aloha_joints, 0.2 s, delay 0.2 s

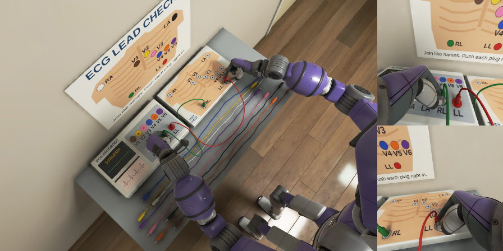R joints 53 42 -30 88 46 -48 56, 618 -235 64, 20 56 -80, 93 -38 -2, 0, tips 15 35 124, 16 55 126, 7 45 63, -10 44 56. L joints 53 13 -16 86 21 -61 49, 652 117 77, 23 -54 -81, -93 -37 -2, 0, tips 15 -36 124, 16 -57 125, 7 -45 63, -10 -43 56. Torso joints 452. Base. Camera 401 243 1054, 20 -21 -96, -75 -66 -1
[0.932, 0.234, -0.274, 1.497, 0.359, -1.060, 0.860, 0.00, 0.015, -0.036, 0.124, 0.016, -0.057, 0.125, 0.007, -0.045, 0.063, -0.010, -0.043, 0.056, 0.925, 0.742, -0.515, 1.533, 0.810, -0.831, 0.975, 0.00, 0.015, 0.035, 0.124, 0.016, 0.055, 0.126, 0.007, 0.045, 0.063, -0.010, 0.044, 0.056, 0.452, 0.000, 0.000, 0.000]

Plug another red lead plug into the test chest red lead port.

[0.931, 0.233, -0.275, 1.492, 0.357, -1.056, 0.858, 0.00, 0.018, -0.063, 0.112, 0.021, -0.031, 0.112, 0.007, -0.045, 0.063, -0.010, -0.043, 0.056, 0.925, 0.739, -0.518, 1.529, 0.808, -0.832, 0.974, 0.00, 0.019, 0.064, 0.111, 0.022, 0.027, 0.112, 0.006, 0.045, 0.063, -0.010, 0.044, 0.056, 0.451, 0.000, 0.000, 0.000]
